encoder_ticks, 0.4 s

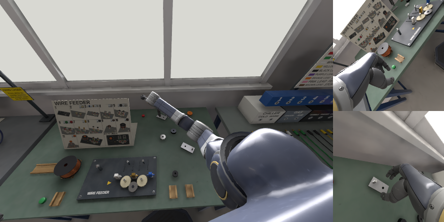R joints 28 55 -54 59 5 -87 75, 636 -333 59, 0 0 -100, 50 -86 0, 51, tips 15 14 124, 23 80 126, 6 80 125, -10 40 66, -21 39 60. L joints 88 57 -62 83 86 -95 -64, 402 439 132, 0 0 -100, -62 78 0, 11, tips 14 -28 124, 15 -66 125, 6 -43 74, -10 -40 66, -21 -40 59. Torso joints 631. Base. Head -32 43. Camera 104 -42 647, 62 -38 -69, -52 -85 0
2367,2669,1438,2718,2110,1061,2898,51,15,14,124,23,80,126,6,80,125,-10,40,66,-21,39,60,3046,2693,1347,2994,3030,972,1319,11,14,-28,124,15,-66,125,6,-43,74,-10,-40,66,-21,-40,59,631,0,0,2048,1689,2541

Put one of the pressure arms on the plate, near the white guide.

2364,2648,1434,2688,2097,1103,2908,51,15,14,124,23,80,125,6,80,125,-10,40,67,-21,39,60,3045,2693,1347,2994,3030,972,1319,12,15,-28,124,15,-66,125,6,-44,74,-10,-40,65,-21,-40,59,631,0,0,2048,1689,2541
